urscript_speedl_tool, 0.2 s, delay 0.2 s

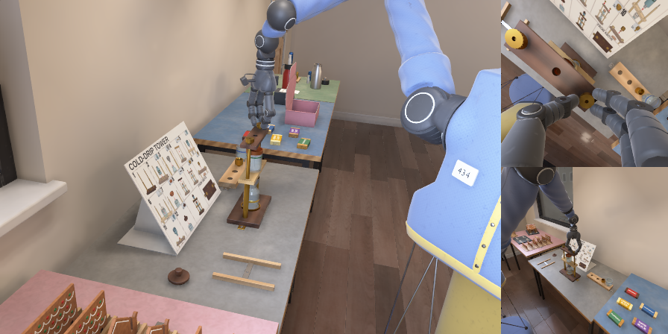R 62 435 1367, 0 100 -1, -42 1 91, 20, tips 0 -21 176, 15 23 177, -15 21 178. Base. Camera 744, 2 40 91, 100 -6 0

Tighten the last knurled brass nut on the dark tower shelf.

speedl(in_tool([0.009, 0.000, 0.004, 0.01, 0.01, 1.54]), a=5)
rq_move(252)
set_thumb([0.000, -0.001, 0.002])
set_index([0.000, -0.008, 0.000])
set_middle([0.000, -0.005, 0.001])
set_base([0.000, 0.000, 0.00])
